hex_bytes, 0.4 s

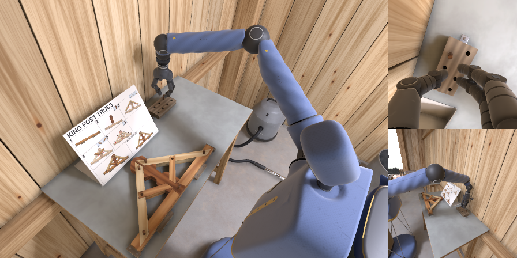R -94 915 1089, 0 100 -2, 98 -1 -20, 16, tips 0 -20 176, 15 19 178, -15 19 178. Base. Camera 1024, 7 74 66, 100 -10 0

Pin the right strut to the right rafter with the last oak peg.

9057A987D81C807802E4D800800800800800800800800800800800800
